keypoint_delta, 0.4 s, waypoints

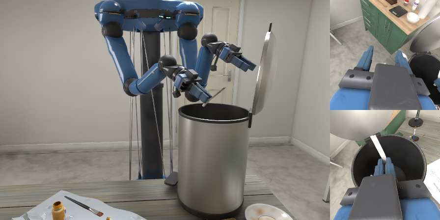R 144 143 732, 60 50 -62, -72 0 -70, 8. L 347 45 891, 64 50 -59, -68 0 -73, 60. Camera 529, 0 25 97, 100 0 0

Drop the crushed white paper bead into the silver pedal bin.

R499500499528500528473500474 L501499501497501498498502497
